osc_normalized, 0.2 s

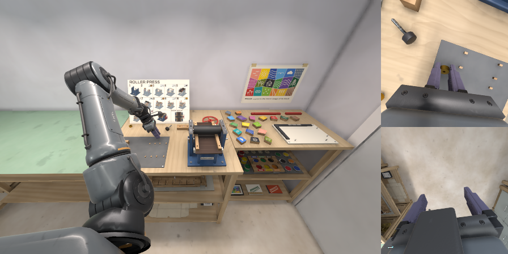R 420 -330 260, 0 0 -100, 0 -100 0, 94. L 35 780 38, 34 1 -94, 3 -100 0, 22. Base. Head 83 36. Camera 171 87 603, 10 80 -59, 99 -12 0

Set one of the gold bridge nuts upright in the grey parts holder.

[0.000, 0.000, 0.000, 0.000, 0.000, 0.000, -1.00, 0.010, 0.000, -0.005, -0.007, 0.206, 0.000, 1.00, 0.000, 0.000, 0.000, 0.000, 0.000]
